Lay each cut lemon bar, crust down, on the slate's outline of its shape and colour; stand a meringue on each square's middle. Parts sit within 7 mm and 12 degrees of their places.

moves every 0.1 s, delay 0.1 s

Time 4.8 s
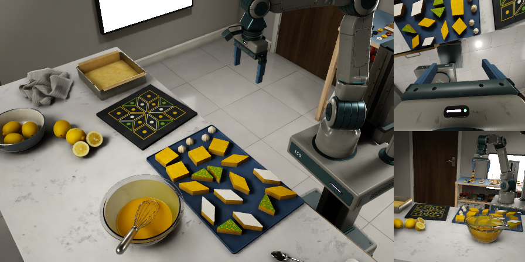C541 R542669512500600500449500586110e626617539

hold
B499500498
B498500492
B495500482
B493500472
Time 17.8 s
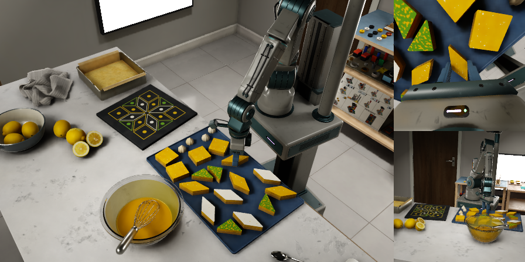C541 R537744485500600500514500599037e577622531

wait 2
R500487500
R499474501
R493470505500498500500
R485476509500495500500
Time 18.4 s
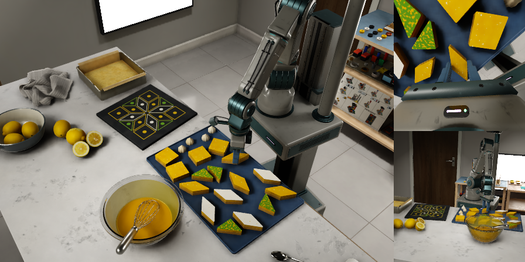C541 R537739485500600500514500599036e578620534

R471484516500491500500
R459489524500488500500
R452493530500486500500
R450495531500485500500
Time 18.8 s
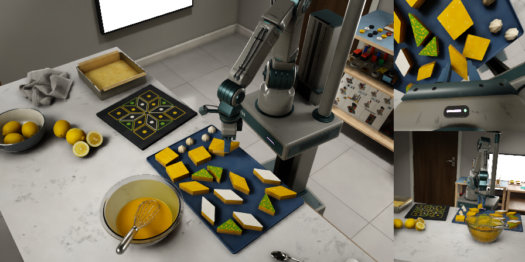C541 R526731491500600500502500600036e575618540

R450497531500485500500
R450498530500485500500
R449499530501485501500
R449498530501485501500e476508493
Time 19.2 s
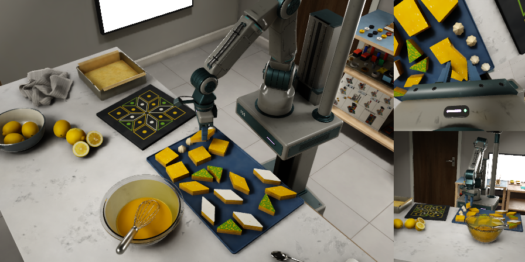C541 R505730504501600499481501598036e566619540

R450498531500484500500e473510494
R450499531500484500500
R450500531500485501500
R450501531500485501500
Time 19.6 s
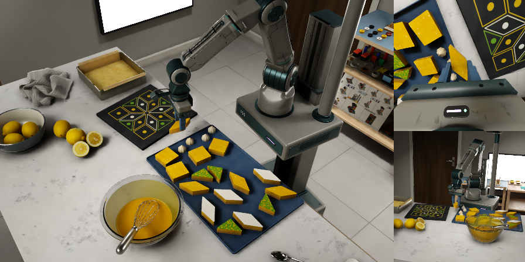C541 R484729516501600500460501592036e554623538

R450503530500485500500
R449505530500485500500
R451506529500485501500
R455505528500486501500
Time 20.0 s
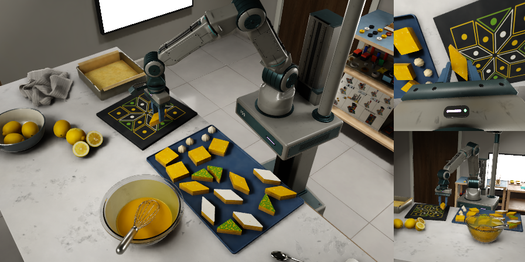C541 R463731529501600500441501581036e539630539

R466504521500489501500
R478503513500493500500
R490501506
hold
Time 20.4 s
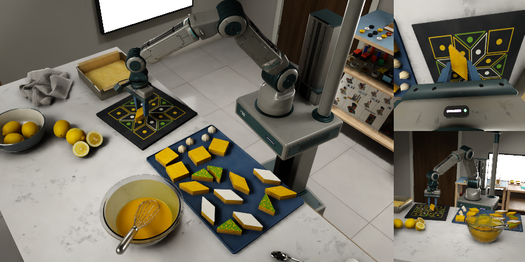C541 R448733538501600499429501570036e527637542

R500499500501500501500
hold
hold
R497512500
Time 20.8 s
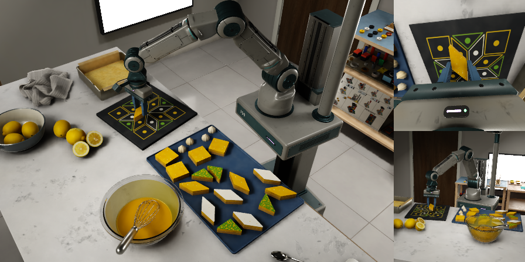C541 R447733538500600500428500570036e527637542

R494523500
R495522500
R498510500499499500500
R501505500
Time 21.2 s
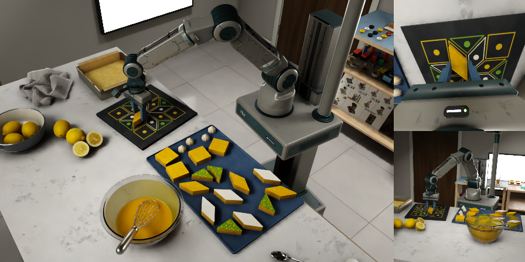C541 R445739538500600500428500570036e524640541

R500506500
hold
R500501500
hold
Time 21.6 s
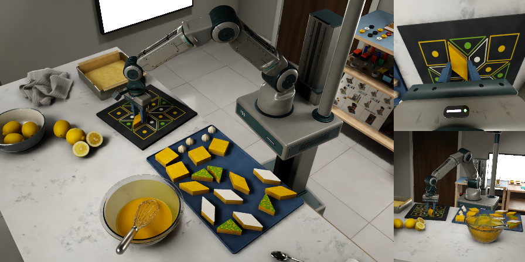C541 R445742538500600500428500569036e523641541

hold
R500500500500500500509
hold
hold
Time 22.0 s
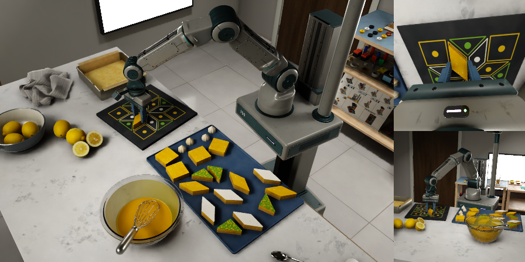C541 R445742538500600499428500569046e523641541

hold
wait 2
R500491500
R501482499e508494497
R505480494500502500500e511492495
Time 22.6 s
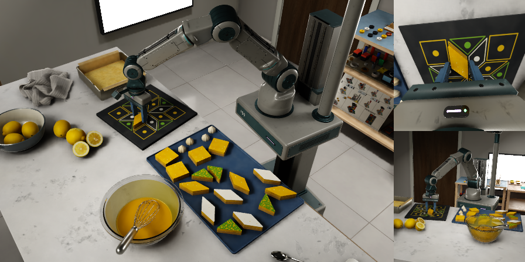C541 R445739538500600500428500569045e523640542

R512485486500503500500
R521491475501506500500
R530494464500509500505
R535496457500510500500
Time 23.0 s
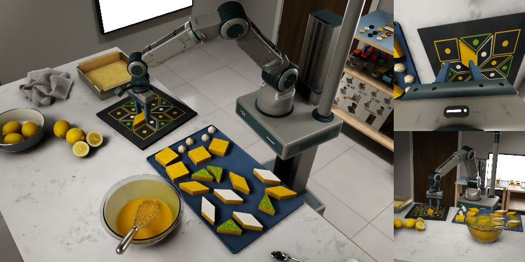C541 R452734531500600500432500574045e529636539

R537497456500511500500
R537498456500511500500
R537499455500511500500
R537499455500511500500
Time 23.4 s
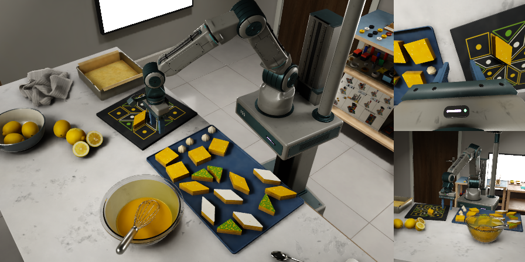C541 R467733513499600500445500583050e541632533

R537500455500511499500
R537500455499511499500e524498484
R537500455499511500500
R538499455500510500500
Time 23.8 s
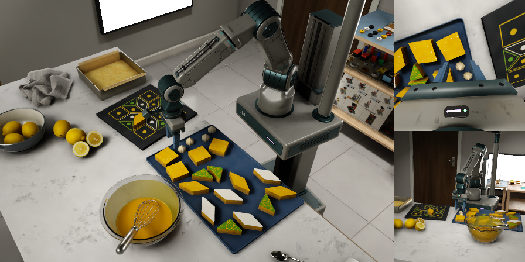C541 R483733494500600500459500591050e551630526

R538499456500510500500
R537500456500511499500
R537500455499511499500
R537500454499511500500
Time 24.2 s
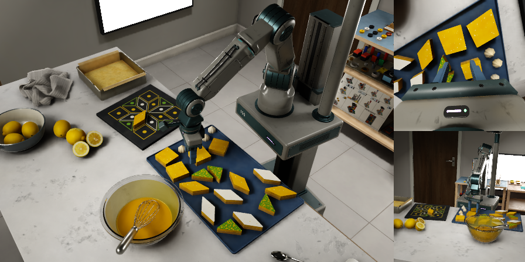C541 R499732476500600500473500596050e560630520

R537500455500511500500e522508481
R537500456500511500500
R537501455500511500500
R537501456499511500500
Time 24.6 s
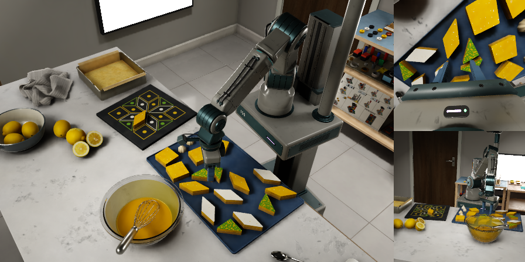C541 R514733457500600500489500599050e569633513

R537502455499511500500
R537505455500511500500
R537507455500510500500
R536508457500510500500
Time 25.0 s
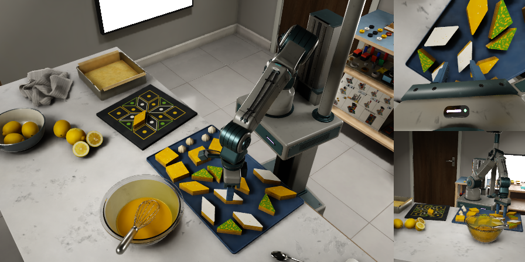C541 R530734438500600500505500600050e576639505

R533507461499510499500e516522479
R525506470499507499500
R516504480499505500500
R508501491
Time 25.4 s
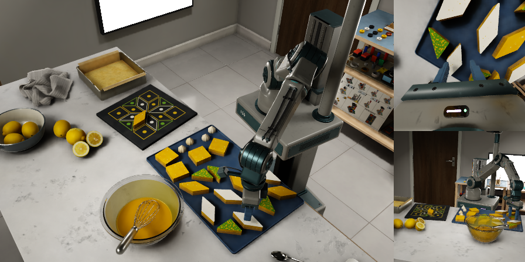C541 R542737424500600500517500599050e583648496

hold
R500500500
hold
R500502500
R500510497
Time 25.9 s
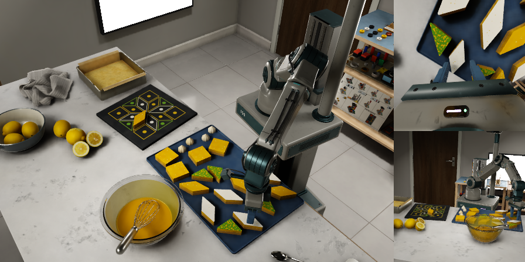C541 R543737422500600500518500598050e583649495

R500518495
R500518496
R500512498
R499505500500500500500
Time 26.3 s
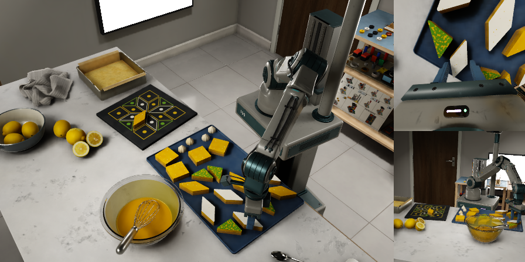C541 R543743421500600500518500598050e583652493

hold
hold
R501499501500500500484
hold
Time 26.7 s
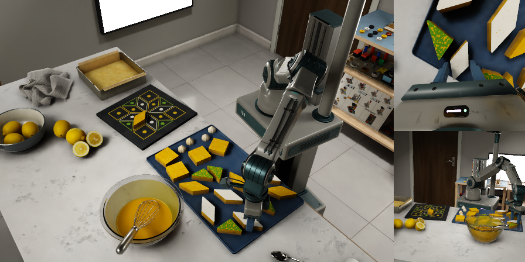C541 R543744421500600500518500598050e583653492

R500500500
hold
hold
hold
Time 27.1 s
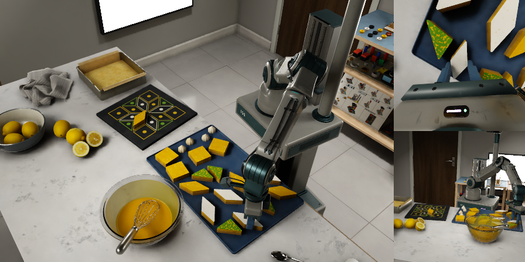C541 R543744421500600500518500598038e583653492

hold
hold
R500487500
R499474501
R495470507500501500500
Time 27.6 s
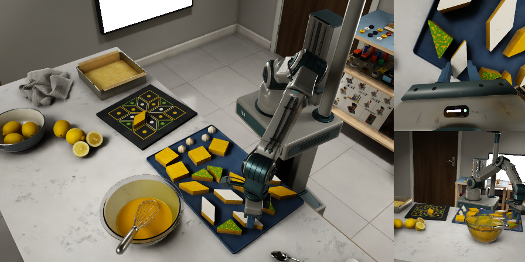C541 R543741421500600500518500598037e583652493

R490477515500502500500
R481485526500504500500
R474489536500505500500
R469493542500506500500
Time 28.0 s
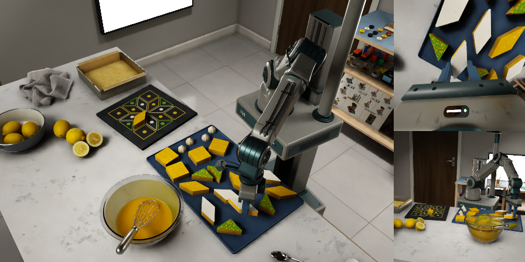C541 R538732428500600500522500598037e582646498

R468495544500506500500
R468497545500506500500e492483518
R468498546500506500500
R468499546501507500500
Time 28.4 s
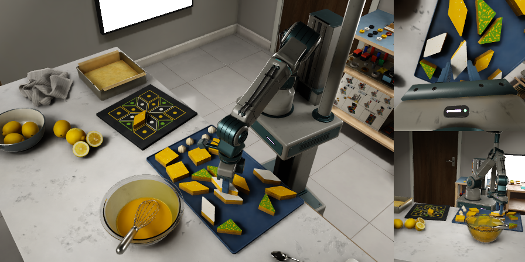C541 R525731447500600499530500595037e578637507

R467499545501507500500
R467499545500506500500
R468499545500506500500
R468499546501507500500
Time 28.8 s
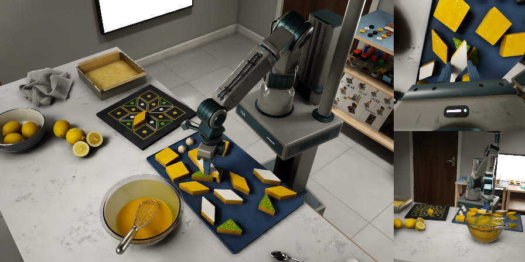C541 R513730463500600500538500592037e573632514

R468499546501507500500
R468500545500506500500e486496510
R467499545500506500500
R467499545500507501500
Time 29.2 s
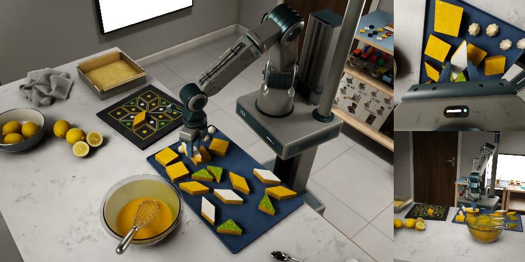C541 R497730484500600500548500588037e566629519

R467499545500507501500
R468500546500506500500
R468500545501506500500
R468501545501507500500
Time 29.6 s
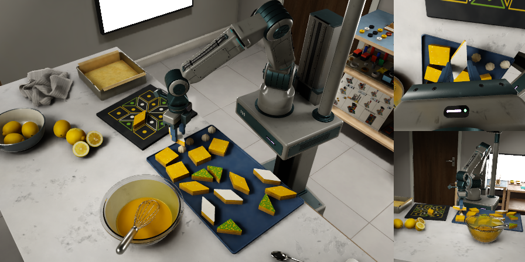C541 R484730503500600500556500583037e559629523

R468502545500507500500
R468504545500506500500e475508505
R468505545500506500500e474510504
R469506543500506500500
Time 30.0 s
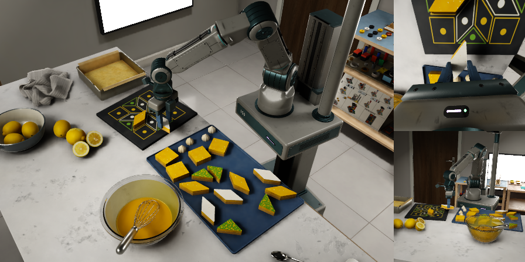C541 R470731521500600500563500578037e549631526

R471506541500506501500
R478504531500504501500
R486502520501503500500
R494501509
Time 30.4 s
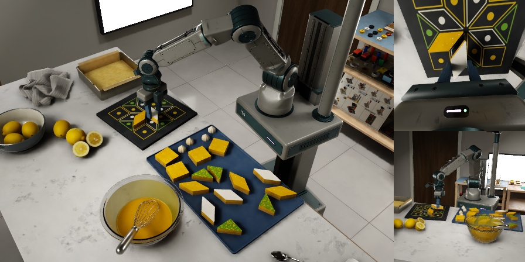C541 R459734536500600500569500573037e538635529

hold
hold
hold
R499512499
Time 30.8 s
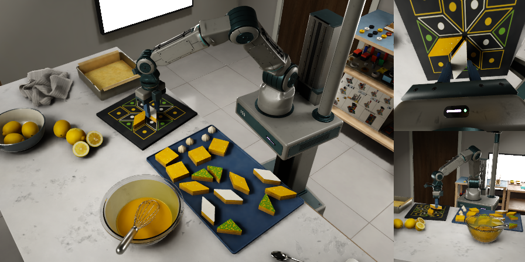C541 R459734537500600500569500572037e537636529

R498523499
R498522499
R499512499
R501505500
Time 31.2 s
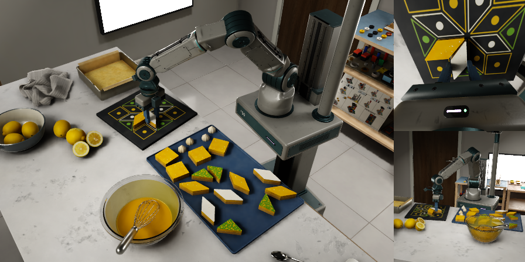C541 R458741537500600500569499572037e534638528

hold
hold
R500500500500500500508
hold
hold
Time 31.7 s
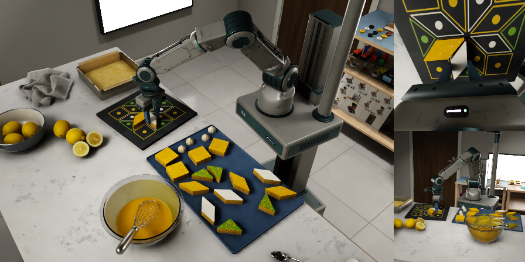C541 R458742537500600500569500572045e533639528

hold
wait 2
R500491500
R501482499
R505480494
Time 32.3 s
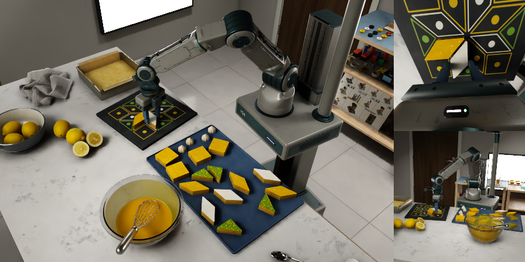C541 R458741537500600500569500572045e534638528

R510485487
R519490474
R528493463500501500506
R533496456e531491487
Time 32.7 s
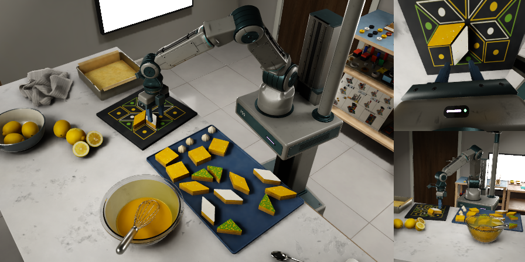C541 R464734529500600500569500572045e540635528

R535498454500501500500e531493487
R535499454499501500500e530494488
R535498454
R535499454500501500500
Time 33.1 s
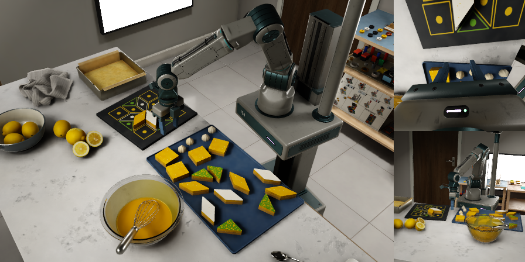C541 R478733511500600500571500571051e553631523

R534500453500501500500
R535500453500501500500
R535499454500501499500
R535500454500501499500
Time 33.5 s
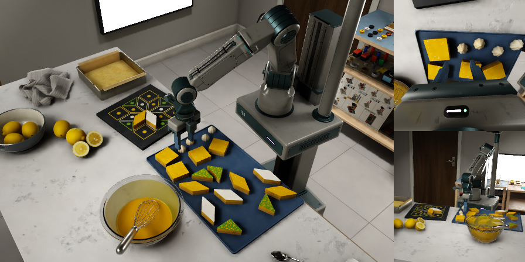C541 R493733491499600500571500570051e563630519

R534501454500501500500
R535501454
R535502454499501500500e521508485
R535505453
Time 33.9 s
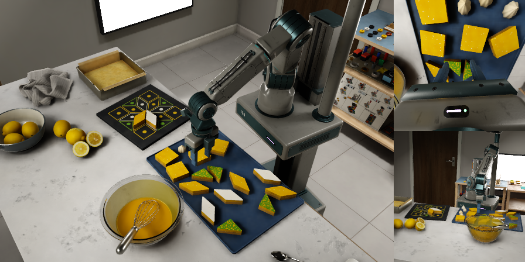C541 R508733472500600500572500569051e572632514

R534508454500501500500
R533508455500501500500
R531507459
R524506469
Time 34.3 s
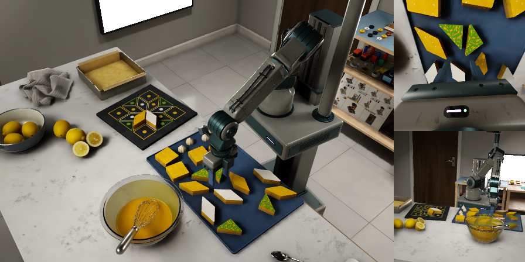C541 R522736453500600500574500568051e580637507

R516504480499501500500
R507501490
hold
hold
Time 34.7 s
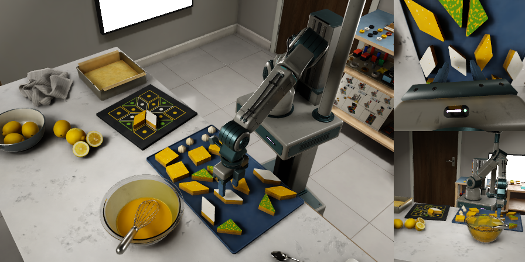C541 R528737446499600500574501567051e583640503

hold
hold
R499510500
R498519499
